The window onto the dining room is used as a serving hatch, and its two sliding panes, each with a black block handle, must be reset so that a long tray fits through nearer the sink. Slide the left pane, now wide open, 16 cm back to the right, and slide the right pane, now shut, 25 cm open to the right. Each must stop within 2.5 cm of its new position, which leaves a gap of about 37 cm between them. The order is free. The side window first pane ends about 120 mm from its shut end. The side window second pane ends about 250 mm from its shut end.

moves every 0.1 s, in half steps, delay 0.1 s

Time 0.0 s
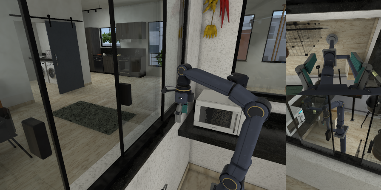C520 R545592422500600500550500587096e598562375

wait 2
Re507500507
hold
Re510500513
hold
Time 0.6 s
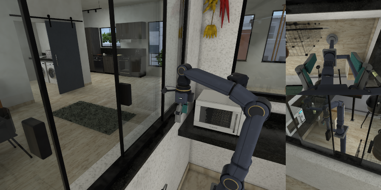C520 R545592422500600500550500587096e599562377

Re510500513
R500500500500500500471
R489496488503500506500e515502507
R476492476507500510500
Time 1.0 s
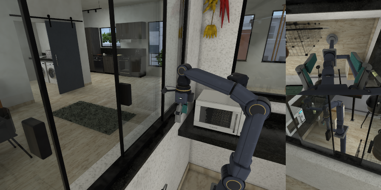C520 R545592421499600500550500587090e602562379

R463488458511500517500
R450484445514500526500
R442480437516500529500
R435478432518500530500
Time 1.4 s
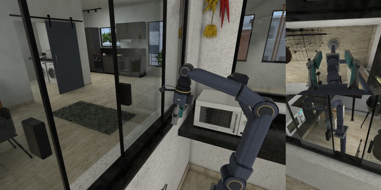C520 R538590413487599508550500587067e606563378

R432478429516500531500
R432478429518498533500
R432478429518498533500
R432478429518500533500
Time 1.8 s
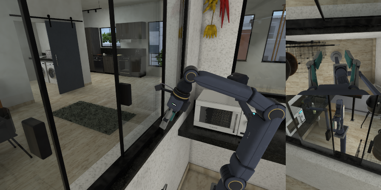C520 R521585396462590523550499587067e610563375

R432478429518500533500
R432478429518500533500
R432478429518498533500
R429478429518498533500
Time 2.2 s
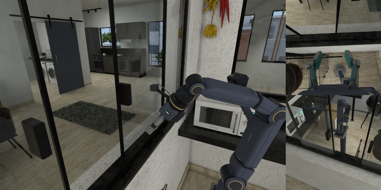C520 R506580380443575534551499586067e607563373

R429476429518498533500
R431478431518500533500
R431478431518500533500
R429478432518498533500
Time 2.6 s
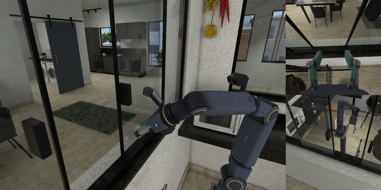C520 R493575367429557542551499586067e599562373

R426478432519498534500
R426478432519498534500
R426478432518500533500
R426480432518500533500
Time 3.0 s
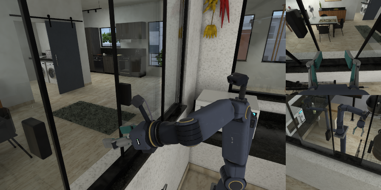C520 R478571352418532548550500586067e577563376

R425482434519500534500
R425482436521500533500
R430486442519500529500
R437490452518498527500
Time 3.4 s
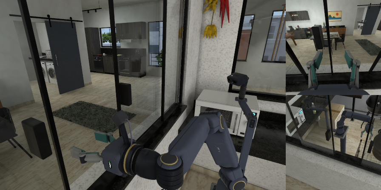C520 R460566335414502551551500586067e551574365

R448492464514498523500
R461496474511500517500
R473498484508500511500
R483500491
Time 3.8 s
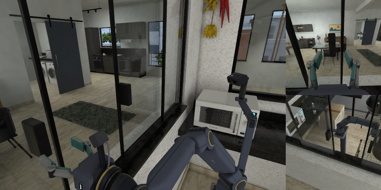C520 R450564328415485550550500586067e544581358

R492500497503500503500
hold
hold
hold
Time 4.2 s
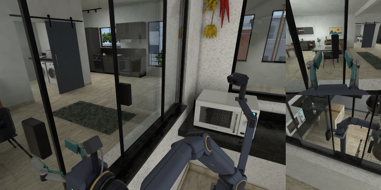C520 R448564327415482550550500586067e543582357

R484494515500500500487
R468486531
R458488537
R456492535
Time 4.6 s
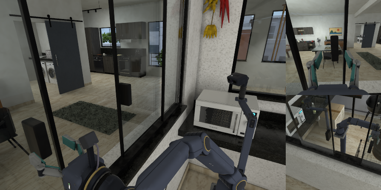C520 R444562331415482550551500586066e541583358

R467496523500500500460
R480498514500500500460
R491500506
R497500503
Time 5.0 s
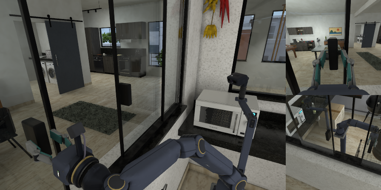C520 R437561336415483550551500586037e539585358

hold
hold
R507500513500500500500
R515500527
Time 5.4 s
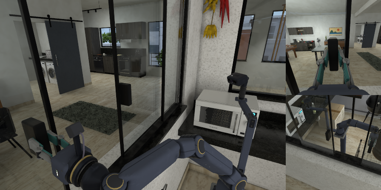C520 R437562336415483549550500587028e539585359

R529500550
R538500566
R547500580
R549500586
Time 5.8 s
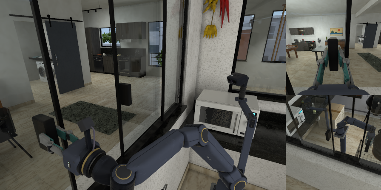C520 R443562345414482548548500587028e548575370

R552498589
R551498587
R545498579
R540498567
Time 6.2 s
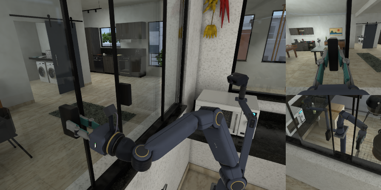C520 R452562362414482547548500588028e565566378

R530500549
R521500533500506500539
R512500519
R507498510
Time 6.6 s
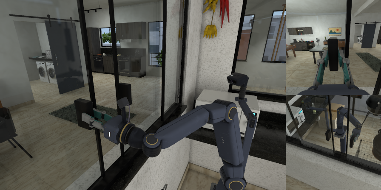C520 R457562370414483548549500587028e571564379

hold
hold
R501498501500502500500
hold
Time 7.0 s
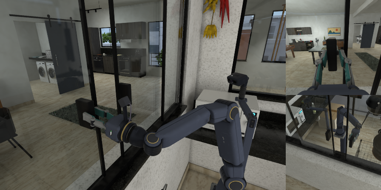C520 R458561372415482549550500587039e572564379

hold
hold
hold
hold
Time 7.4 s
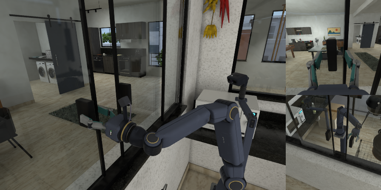C520 R458561372415483549550500586067e572564379

R519502493497500494500
R538502488493500487500
R562502495486500480500
R576504513483500474500
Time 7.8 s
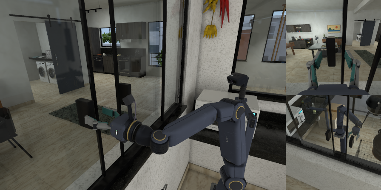C520 R464562370414490550550500587067e576563378

R581504535484502469500
R577504557482502467500
R571504571481500469500
R565504579481500469500
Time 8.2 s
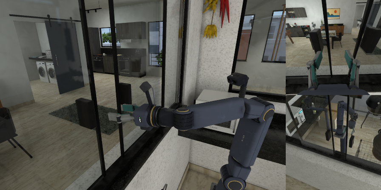C520 R483563382415519549550500587067e603562373

R556504584479502467500
R549504586481502466500
R541504580484500469500
R534504570486500474500
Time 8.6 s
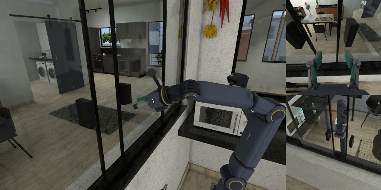C520 R493563398422542546550500586067e608563375

R524504554489500480500
R518502541492500486500
R509502527496502490500
R504502516497502494500
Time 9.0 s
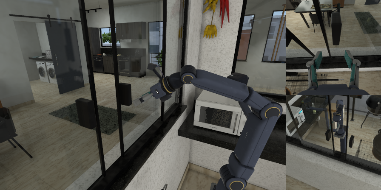C520 R498563409428555541550500587067e607563378

R501502507
hold
hold
R480496514500500500487
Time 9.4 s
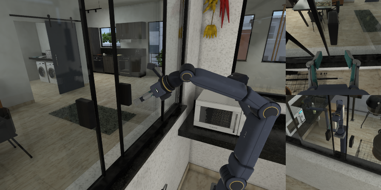C520 R499564410429557541550500586067e606562378

R461494529
R450496534
R448496533
R460498525500498500500
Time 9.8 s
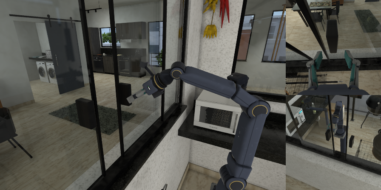C520 R489563417429558541550500586060e595561380

R477500514501498501460
R489500505501500501464
hold
hold
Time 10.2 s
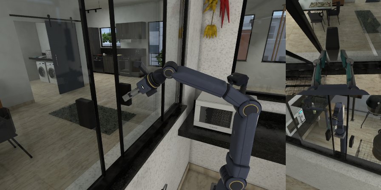C520 R485563419429557541550500587039e592561380

hold
R510500513
R518500527
R530500551
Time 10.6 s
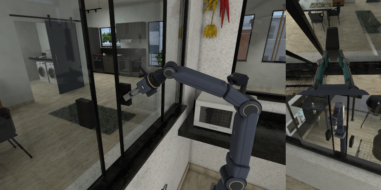C520 R486563420428557540549501587028e593561380

R543500573
R554500590
R556500596
R558500597
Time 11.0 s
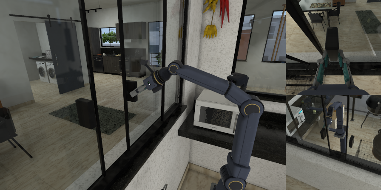C520 R494563435427557539548502588028e596561381

R555500594
R555500594
R555500594
R556500596
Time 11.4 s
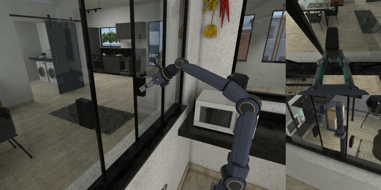C520 R503563451428557538548502588028e595561382

R555500594
R548500584
R541500571
R530500551
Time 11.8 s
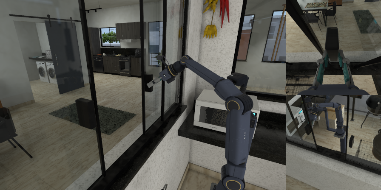C520 R514562469428557539548501588028e586562387

R522500537503504497539
R512500521
R507500513
R504500507
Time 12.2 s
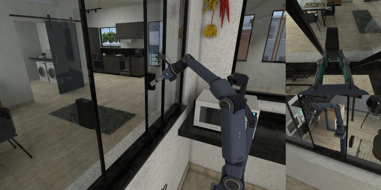C520 R517562474428557539548501587028e584562389

hold
hold
hold
hold
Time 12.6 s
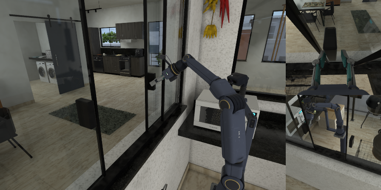C520 R517562474429558541550500587054e584562389

hold
hold
hold
R516500490500500500529
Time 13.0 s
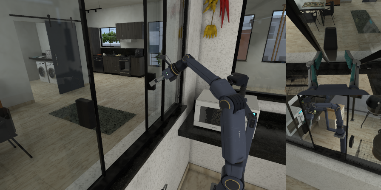C520 R517562474429558541550500587067e584562389

R534500481
R551500470
R561500463
R564500463
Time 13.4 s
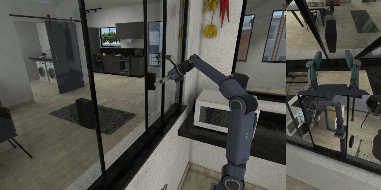C520 R526562469429557541550500587070e591561385

R561500466
R550500474e553506480
R531500481e536506488
R516502490
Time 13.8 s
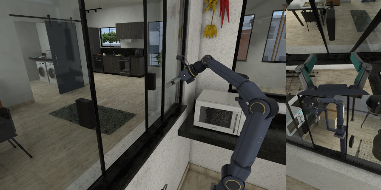C520 R538562463429557541550500587096e605562379

hold
R500500500
hold
hold
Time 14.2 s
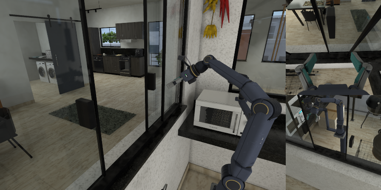C520 R539563462429558541550500587096e607563378

hold
hold
hold
hold
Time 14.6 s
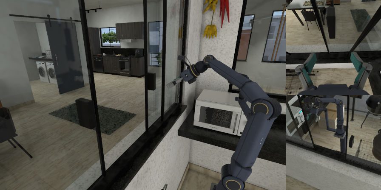C520 R539563462429558541550500587096e607563378

hold
